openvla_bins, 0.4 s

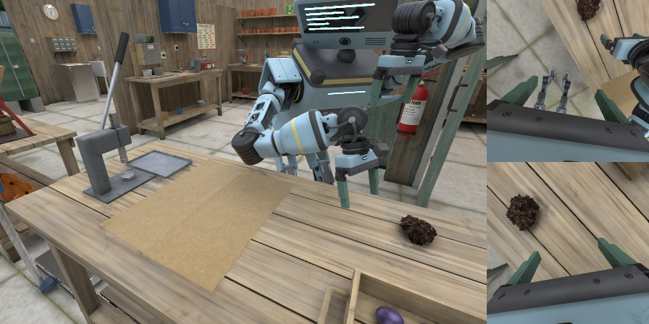R 314 92 640, 18 97 16, -87 23 -44, 110. L 432 -181 699, 1 89 45, -96 13 -24, 110. Camera 464, -1 -89 -45

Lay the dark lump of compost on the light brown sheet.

205 138 113 128 128 128 255 128 128 128 128 128 128 255
